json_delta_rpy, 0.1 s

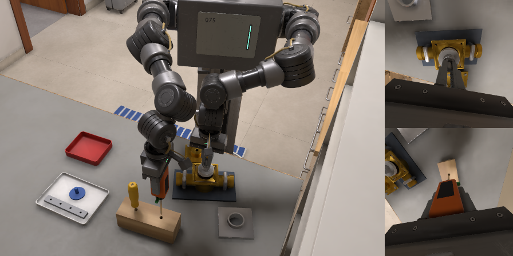R 688 -162 237, 0 0 -100, 97 -23 0, 42. L 496 -35 134, 0 0 -100, -21 -98 0, 8. Base. Camera 1359 -41 1094, -73 -4 -69, -9 100 3

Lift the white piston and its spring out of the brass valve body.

{"right": {"grip": 0.26}, "left": {"position": {"x": 11.6, "y": 7.6, "z": 11.1}, "grip": 0.00}}
